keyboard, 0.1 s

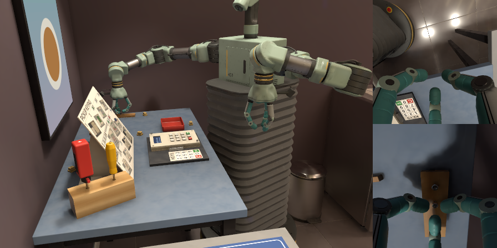R -392 561 1709, 0 100 1, 44 -1 90, 18, tips 0 -17 133, 15 9 132, -15 9 133. L 242 397 1019, 0 100 0, 41 0 -91, 25, tips 0 20 147, 18 -10 147, -18 -10 147. Base. Camera 1446, -1 35 94, 100 4 0

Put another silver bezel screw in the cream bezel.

R> f1 x1 L> x1
